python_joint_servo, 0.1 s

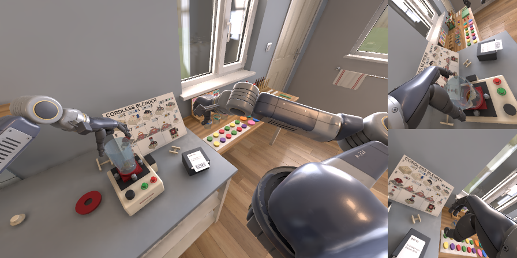R joints 88 98 -73 120 66 -58 50, 483 -323 331, 33 -2 -94, 94 -10 33, 38, tips 15 20 124, 24 74 126, 6 74 125, -10 40 66, -22 39 60. L joints 20 88 -70 69 90 -72 -14, 580 2 276, 0 0 -100, -49 87 0, 96, tips 14 11 123, 24 -106 124, 6 -106 125, -10 -40 59, -21 -40 53. Torso joints 604. Base. Head -33 39. Camera 106 -48 655, 65 -42 -64, -54 -84 0
right.servo_j([1.534, 1.719, -1.274, 2.102, 1.160, -1.012, 0.873])
right.gripper.move(0.038)
right.move_thumb(0.015, 0.020, 0.124)
right.move_index(0.024, 0.074, 0.126)
right.move_middle(0.006, 0.074, 0.125)
right.move_ring(-0.010, 0.040, 0.066)
right.move_little(-0.022, 0.039, 0.060)
left.servo_j([0.353, 1.544, -1.222, 1.201, 1.567, -1.254, -0.240])
left.gripper.move(0.096)
left.move_thumb(0.014, 0.011, 0.123)
left.move_index(0.024, -0.106, 0.124)
left.move_middle(0.006, -0.106, 0.125)
left.move_ring(-0.010, -0.040, 0.059)
left.move_little(-0.021, -0.040, 0.053)
torso.move(0.604)
base.move(0.000, 0.000, 0.000)
head.move(-0.573, 0.689)

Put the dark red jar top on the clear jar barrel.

right.servo_j([1.534, 1.719, -1.273, 2.101, 1.161, -1.012, 0.872])
right.move_index(0.024, 0.074, 0.125)
right.move_little(-0.021, 0.039, 0.060)
left.servo_j([0.348, 1.565, -1.216, 1.187, 1.581, -1.267, -0.242])
left.move_thumb(0.014, 0.013, 0.123)
left.move_middle(0.006, -0.107, 0.125)
left.move_ring(-0.010, -0.040, 0.062)
left.move_little(-0.022, -0.039, 0.056)
